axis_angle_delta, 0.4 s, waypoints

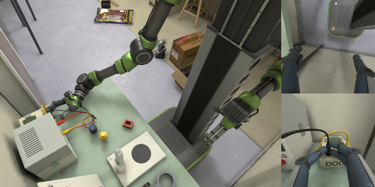R 677 -323 56, 99 -2 -10, -1 -100 6, 6, tips 0 -11 145, 12 12 147, -12 12 147. L 92 220 72, 20 0 -98, -98 0 -20, 126, tips 0 75 145, 12 -74 147, -12 -74 147. Base. Camera 624 283 873, -38 -46 -81, -81 59 4

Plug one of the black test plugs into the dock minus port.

right position: -0.1 0.0 -1.4; rotation: 0.99 0.07 0.10 0.4; gripper: 0.0; thumb: 0.0 2.3 -1.2; index: 0.0 -1.9 -0.8; middle: 0.0 -2.0 -0.9
left position: 0.0 0.0 0.0
base: 0.0 0.0 0.0
